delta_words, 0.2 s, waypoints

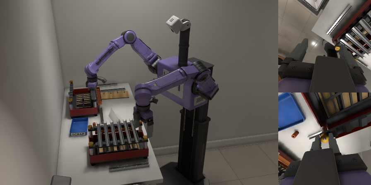R -324 940 1748, 0 100 -1, 6 1 100, 25. L 12 813 1160, 0 100 0, -59 0 81, 94. Base. Camera 1975, 0 46 89, 100 1 0

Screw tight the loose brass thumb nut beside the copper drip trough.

R right 1 cw 34 close 25 L right 0 B500500500
